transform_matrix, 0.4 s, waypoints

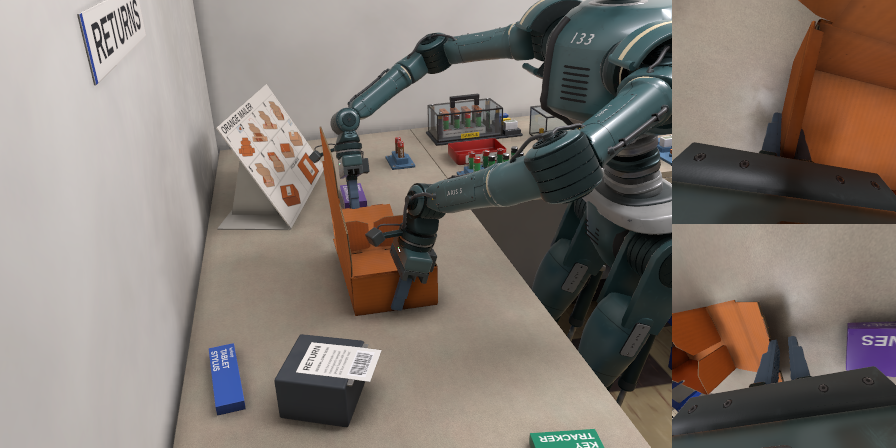R 521 -254 38, 1 42 -91, 3 -91 -42, 14. L 499 170 19, 31 0 -95, 2 -100 0, 9. Base. Camera 674 1204 681, -6 -90 -43, -99 11 -8
right matrix: 1.000 0.028 0.006 0.521 0.023 -0.906 0.424 -0.254 0.017 -0.423 -0.906 0.038; gripper: 0.014
left matrix: 0.952 0.016 0.306 0.499 0.016 -1.000 0.002 0.170 0.306 0.003 -0.952 0.019; gripper: 0.009
base: 0.000 0.000 0.000

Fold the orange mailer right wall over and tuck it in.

right matrix: 0.999 0.035 -0.011 0.520 0.034 -0.773 0.634 -0.218 0.014 -0.634 -0.773 0.047; gripper: 0.022
left matrix: 0.941 0.010 0.338 0.500 0.014 -1.000 -0.009 0.169 0.338 0.013 -0.941 0.009; gripper: 0.007
